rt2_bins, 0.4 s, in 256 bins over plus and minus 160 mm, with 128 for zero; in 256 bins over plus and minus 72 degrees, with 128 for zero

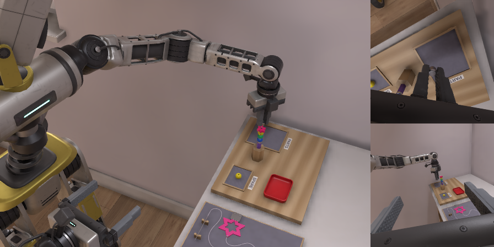R 398 -57 358, 0 100 -8, 100 1 5, 110. L 409 591 108, 0 -1 -100, 47 88 0, 13. Base. Camera 872 -443 1118, -44 59 -68, 80 60 0

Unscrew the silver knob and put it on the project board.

0 128 128 128 128 128 128 0 125 133 87 129 129 97 234 128 128 128
